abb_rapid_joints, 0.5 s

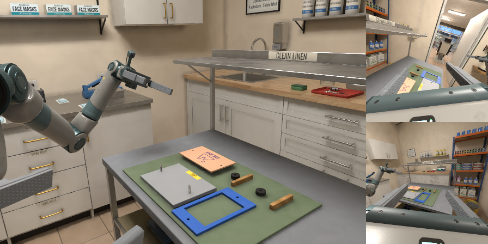R joints -5 41 41 142 -71 65 -8, 419 -284 310, 58 81 -7, 79 -58 -21, 128. L joints 5 46 47 111 -67 85 -10, 485 471 305, 64 -75 -16, -65 -64 41, 128. Torso joints 694. Base. Camera 514 -543 479, 6 95 -30, 100 -7 -4
T_ROB_R: MoveAbsJ [-4.6,41.0,41.4,141.8,-70.7,65.3,-7.8], vmax, fine, tool0;
T_ROB_R: g_MoveTo 128.0;
T_ROB_L: MoveAbsJ [5.1,46.4,46.9,111.3,-67.0,85.2,-10.0], vmax, fine, tool0;
T_ROB_L: g_MoveTo 128.0;
Set_torso [693.7];
Set_base [0.0,0.0,0.0];

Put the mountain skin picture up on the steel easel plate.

T_ROB_R: MoveAbsJ [-4.5,41.0,41.4,141.8,-70.7,65.3,-7.7], vmax, fine, tool0;
T_ROB_L: MoveAbsJ [-0.1,53.4,33.0,113.6,-81.8,78.7,26.2], vmax, fine, tool0;
Set_base [0.0,0.1,0.0];
